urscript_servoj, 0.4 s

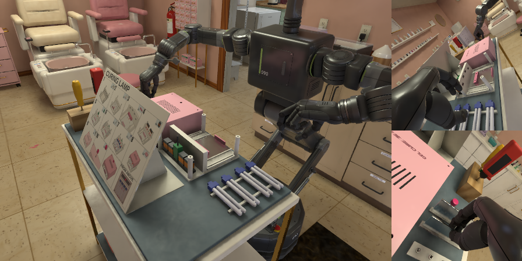R joints 72 85 -71 119 62 -58 42, 451 -387 80, 2 0 -100, 100 -3 2, 0, tips 15 39 124, 24 52 126, 6 52 126, -10 40 60, -21 40 54. L joints 75 92 -63 112 144 -56 -60, 388 297 203, 17 -39 -91, -36 83 -42, 36, tips 15 -21 124, 24 -72 125, 6 -72 125, -10 -41 66, -21 -39 60. Torso joints 240. Base. Camera 979 609 577, -53 -66 -53, -79 62 2
servoj([1.2590, 1.4911, -1.2316, 2.0772, 1.0849, -1.0065, 0.7416]) # right
rq_move(255) # right
set_thumb([0.015, 0.039, 0.124]) # right
set_index([0.024, 0.052, 0.126]) # right
set_middle([0.006, 0.052, 0.126]) # right
set_ring([-0.010, 0.040, 0.060]) # right
set_little([-0.021, 0.040, 0.054]) # right
servoj([1.3033, 1.6105, -1.0968, 1.9579, 2.5060, -0.9807, -1.0479]) # left
rq_move(160) # left
set_thumb([0.015, -0.021, 0.124]) # left
set_index([0.024, -0.072, 0.125]) # left
set_middle([0.006, -0.072, 0.125]) # left
set_ring([-0.010, -0.041, 0.066]) # left
set_little([-0.021, -0.039, 0.060]) # left
set_torso([0.240])
set_base([0.000, 0.000, 0.0000])

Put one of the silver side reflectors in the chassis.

servoj([1.2730, 1.4922, -1.2178, 2.0792, 1.1056, -1.0286, 0.7304]) # right
set_thumb([0.017, 0.055, 0.118]) # right
set_index([0.021, 0.044, 0.122]) # right
set_middle([0.005, 0.044, 0.122]) # right
set_ring([-0.010, 0.041, 0.058]) # right
set_little([-0.021, 0.041, 0.052]) # right
